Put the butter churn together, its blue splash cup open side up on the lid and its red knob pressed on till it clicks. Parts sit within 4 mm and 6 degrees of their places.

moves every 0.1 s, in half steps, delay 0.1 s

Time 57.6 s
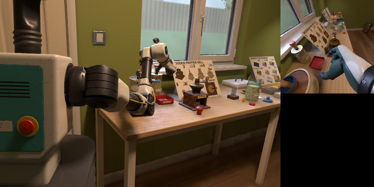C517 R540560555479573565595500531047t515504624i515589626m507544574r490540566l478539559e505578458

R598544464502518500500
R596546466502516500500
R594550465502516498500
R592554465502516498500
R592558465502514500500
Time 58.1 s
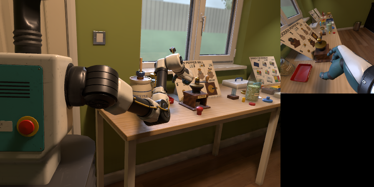C517 R564571547488572568599500517047t515504624i515589626m507544574r490540566l478539559e518581447

R591558467502514500500
R589560466502514500500
R573562473502514498500
R556564478502512498500
R530554486
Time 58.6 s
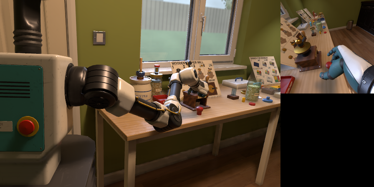C517 R586587540496571570600500505047t515504624i515589626m507544574r490540566l478539559e527582438

R512542490
R501522496
hold
hold
hold
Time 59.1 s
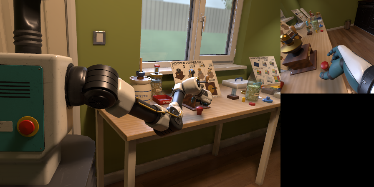C517 R591596539498571571600500503047t515504624i515589626m507544574r490540566l478539559e527585436

hold
R502506502t500505500i500496500
R506518510
R511532515t500505500i500496500
R511538517t500501500i500499500
R507538514t501506500i501495500m500500499r500500499l501500499
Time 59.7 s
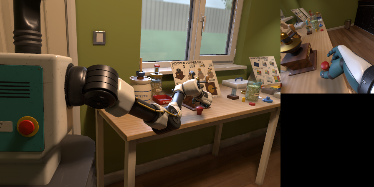C517 R592600541498571571600500503041t515509624i515585626m507544574r490540566l478539559e525584439

R502532509t500502500i500498500m499500500r500501500l501500500
R499530504t500507500i500493500m500499498r500501499l500500499
R498524502t500499500i500501500m500499500r500500501l500500501
R496514499t500498500
R497504497m500500501
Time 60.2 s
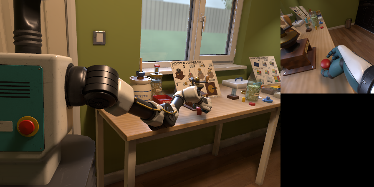C517 R594609544498571571600500503032t515514624i515580626m506543573r490541565l479539559e521583443

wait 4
R499494496
hold
hold
R497494497
hold
hold
Rt500506500i500496500
hold
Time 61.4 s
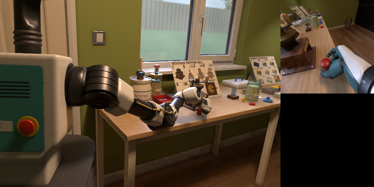C517 R594610544498571571600500502037t515511624i515583626m506543574r490540566l479539560e521583443

Ri500496500
Rt500504500i500495500
Rt500503500i500495500
Rt500503500i500494500
Rt500504500i500494500
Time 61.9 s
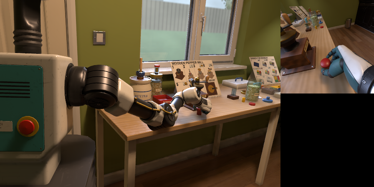C517 R594610544498571571600500502026t515519624i515575626m506543574r490540566l479539560e521583443

Rt500504500i500494500
Rt500501500i500494500
Rt500505499i500494498r500500499l500500499
Rt501511498i501489497m500500497r500500497l500500497
Rt501517496i502485496
Rm500500497r500500497l501500497
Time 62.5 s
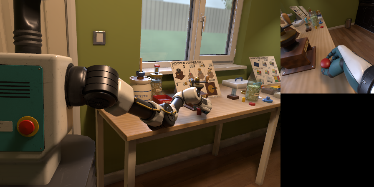C517 R594610544498571571600500502021t515520624i515570625m506543573r490540565l479539559e521583443

Rt501517496i502485496m500500497r500500497l501501497
Rt501516497i502484496m500500497r500500497
Rm500500497r500500497l500500498
Rm500500497r500500497l500500498
R498492498
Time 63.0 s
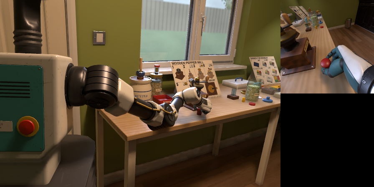C517 R594610544498571571600500502020t515522624i515570625m507543568r491540560l479540554e521583443

R498478498m500500497r500501498l500501498
R497460497
R490430498
R484410500500498500500m500501498r499501499l500501499
R472392506500496500500
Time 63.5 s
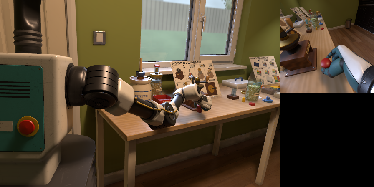C517 R593604544498571571600500502020t515522624i515570625m507543564r491541558l479541552e522582443

R461390510500494500500
R450390514500492500500r500501499
R445392517500490500500
R443394518500490500500
R440396520500492500500
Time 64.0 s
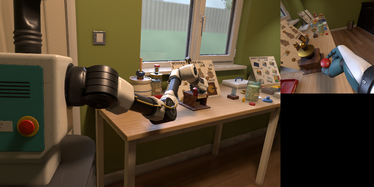C517 R584579547495571571600500507021t515522624i515570625m507544563r490542556l478542551e522577446

R434402520500492500500
R428410521500490500500
R423418524500488500500
R421422526500486500500
R414430528500484500500
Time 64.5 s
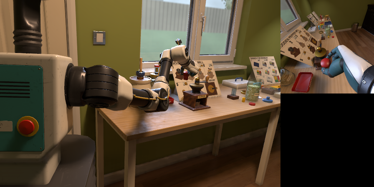C517 R568557552489571570599500515021t515522624i515570625m507544563r490542556l478542551e515569456

R408436529500484500500
R401444533500482500500
R399446533500482500500
R396450535500482500500
R396448535500484500500
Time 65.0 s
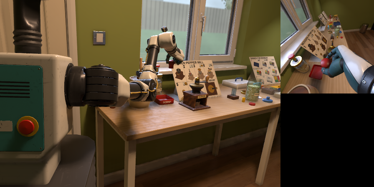C517 R546543560480571568596500529021t515522624i515570625m507544563r490542556l478542551e503562466

R396450535500484500500
R396448535502482500500
R396450535502482500500
R399450533500484500500
R405458530500484500500
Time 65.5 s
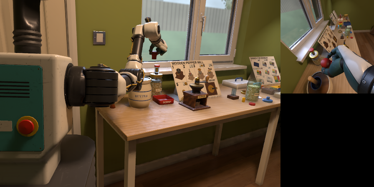C517 R521532569470571564591500542021t515522624i515570625m507544563r490542556l478542551e489552472

R416468527500486500500
R445492517502490500500
R470510506
R492516498
R497506497500500500500
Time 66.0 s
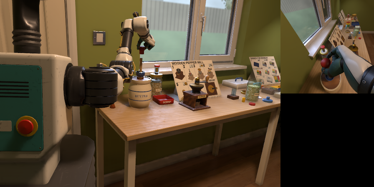C517 R505528575464570561586500550021t515522624i515570625m507544563r490542556l478542551e480546474

R498496498
hold
hold
R497502497
R497510497
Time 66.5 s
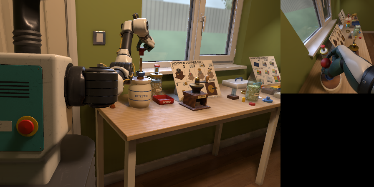C517 R504529575464571561586500550021t515522624i515570625m507544563r490542556l478542551e480547474

R497514497
R498514498
R499510496
R499514496
R497516495
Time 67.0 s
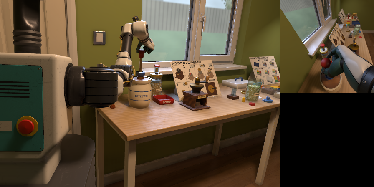C517 R504532575464571561586500550021t515522624i515570625m507544563r490542556l478542551e480550474

R498518498
R498510498
hold
hold
R497498497t502519495i502481495r500501500
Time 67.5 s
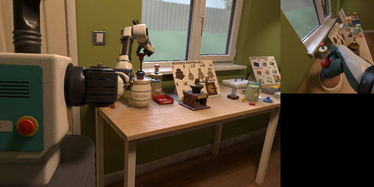C517 R505536575464571561586500550021t515522624i515570625m507544563r490542556l478542551e480554473

Rt503529491i504472490
R497500497t503531490i504470489
R498500498t503532490i505469489
R498504498m500501500
R498508498
R497512497
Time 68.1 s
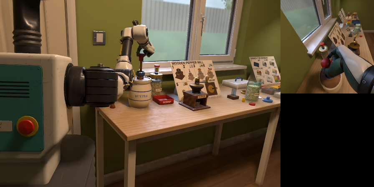C517 R505537575464570561586500550020t515522624i514569625m507545563r490543556l478542551e481554473

R496516499
R496520501
R495524503
R495526503
hold
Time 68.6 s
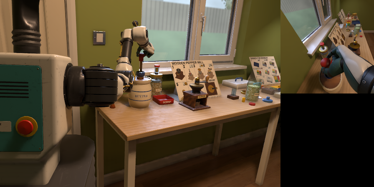C517 R505538575465569563587499550020t517522624i516569625m507545563r490543556l478542551e481556473

hold
Rt499531489i504469488
hold
R496514501t497526492i501474491
R494502499t495522494i497477493
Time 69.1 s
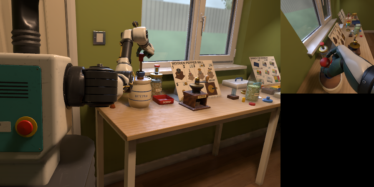C517 R505539575465569563587499550020t520523624i521569626m507545563r490543556l478542551e481556473

R495492497t496520495i498479494
R495486497t499518496i502481495
R497476495t500516496i502482495
R497468495i502483496
R497460493t502515497i502484496
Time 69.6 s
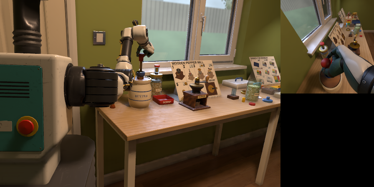C517 R504537576464571561586500550021t514522624i515570626m507545563r490543556l478542551e480554473

R497464495
R497472495t502514497
Ri502485496
hold
R498494498
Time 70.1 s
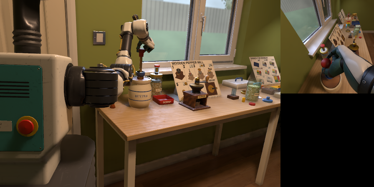C517 R504530575464571561586500550021t514522624i515570626m507545563r490543556l478542551e480549474

Ri502486497
hold
hold
R498508498
R498518500498500500500
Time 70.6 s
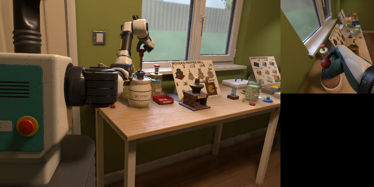C517 R504530575464571561586500550021t514522624i515570626m507545563r490543556l478542551e480548474

R498524500
R496520499
R497518497
R497514497
hold
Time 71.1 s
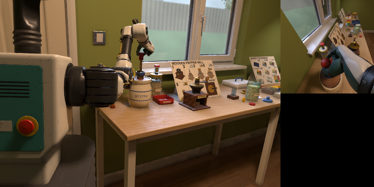C517 R504536576464571561586500550021t514522624i515570626m507545563r490543556l478542551e480552473

R499500496
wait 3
Rt501507499i501493499
Rt501500500i500499500
R497496497t500498500i500502500
Rt500496500i500504500
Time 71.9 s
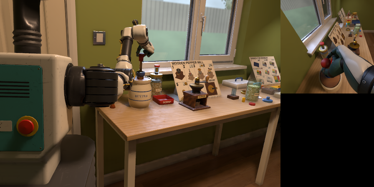C517 R504537575464571561586500550023t514520624i515571626m507545563r490543556l478542551e480554473

Rt500491500i500511500m500499503r500499502l500499501
Ri500509499m500499506r500498504l500499503
Rt501496500i500505499r500499503l500499503
Rt501500500m500500506r500499507l501498506
R498496498m500500505r500499505l501499504
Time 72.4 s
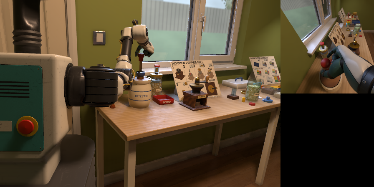C517 R504537575464571561586500550035t514512624i515581625m507544569r490541560l478540554e480554473

Rm500499505r500499505l501499504
Rl500500502
hold
Rl500500501
R499494496
R503488488
R509478475
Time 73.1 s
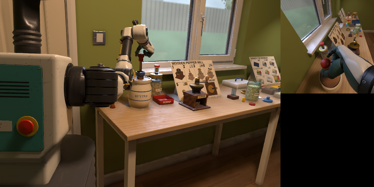C517 R504537575464571561586501550034t515513624i515581625m507543574r490540566l479539560e480553473

R519464459
R528450447
R532436437500504500500
R533430434500510500500
R531428435500512500500
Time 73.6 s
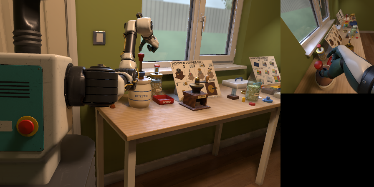C517 R511527565465571561587500549034t515513624i515581625m507543574r490540566l479539560e484553473

R527436442500510500500
R522448456500508498500
R515462469500506498500
R506478483498504500500
hold
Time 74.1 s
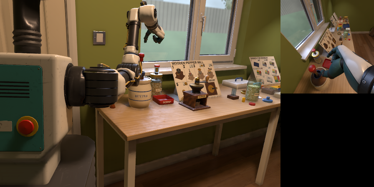C517 R517515554471571564591500542034t515513624i515581625m507543574r490540566l479539560e488548473

hold
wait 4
R497498497
hold
hold
hold
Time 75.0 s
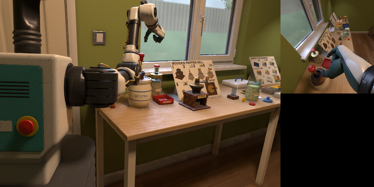C517 R517515554471571564591500542034t515513624i515581625m507543574r490540566l479539560e488547473

hold
hold
hold
hold
hold
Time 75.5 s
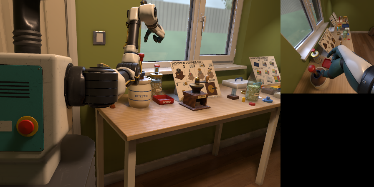C517 R517515554471571564591500542034t515513624i515581625m507543574r490540566l479539560e488547473

hold
hold
hold
hold
hold
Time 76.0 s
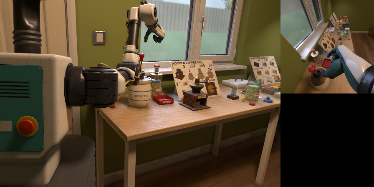C517 R517515554471571564591500542034t515513624i515581625m507543574r490540566l479539560e488547473

done
